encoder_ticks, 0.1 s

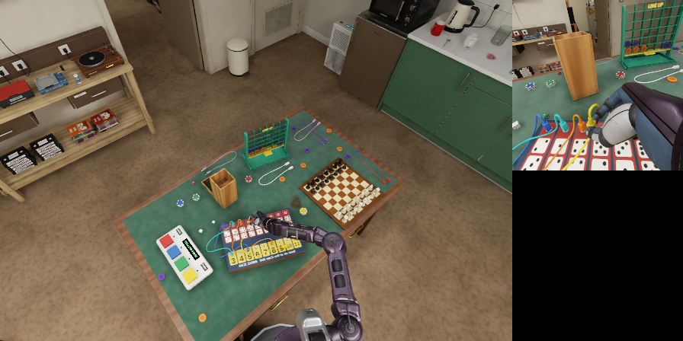R joints 88 23 -112 75 41 -23 125, 662 21 124, 16 70 -70, 97 -25 -3, 2, tips 12 28 104, 13 48 105, 6 38 53, -9 35 47, -18 35 43. Torso joints 604. Base. Camera 23 167 1472, 56 -16 -81, -27 -96 0
3048,2307,771,2902,2518,1788,3467,2,12,28,104,13,48,105,6,38,53,-9,35,47,-18,35,43,604,0,0,2048

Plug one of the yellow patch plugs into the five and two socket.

3029,2247,718,2762,2585,1878,3427,0,14,41,100,15,35,100,6,38,53,-9,35,47,-18,35,43,603,0,0,2048
